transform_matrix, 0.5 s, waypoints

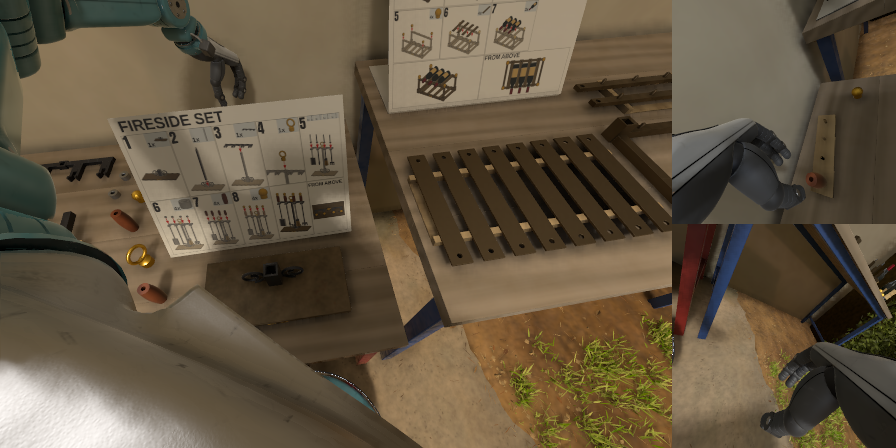R 100 -419 520, 0 0 -100, 100 -1 0, 50, tips 15 14 125, 21 80 125, 4 79 125. L 574 593 782, -19 -3 -98, -97 -13 19, 41, tips 15 -19 124, 22 -75 125, 4 -75 125. Base. Head 33 59. Camera 190 37 1202, 44 28 -85, 54 -84 0
right matrix: 0.006 1.000 -0.005 0.100 1.000 -0.006 0.001 -0.419 0.001 -0.005 -1.000 0.520; gripper: 0.050; thumb: 0.015 0.014 0.125; index: 0.021 0.080 0.125; middle: 0.004 0.079 0.125
left matrix: 0.129 -0.974 -0.189 0.574 -0.992 -0.126 -0.028 0.593 0.003 0.191 -0.982 0.782; gripper: 0.041; thumb: 0.015 -0.019 0.124; index: 0.022 -0.075 0.125; middle: 0.004 -0.075 0.125
base: 0.000 0.000 0.000
head: 0.572 1.024

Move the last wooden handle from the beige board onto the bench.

right index: 0.021 0.080 0.126; middle: 0.004 0.080 0.125
left matrix: 0.119 -0.975 -0.188 0.573 -0.993 -0.118 -0.016 0.594 -0.007 0.189 -0.982 0.676; thumb: 0.015 -0.018 0.124; index: 0.021 -0.074 0.125; middle: 0.004 -0.074 0.125
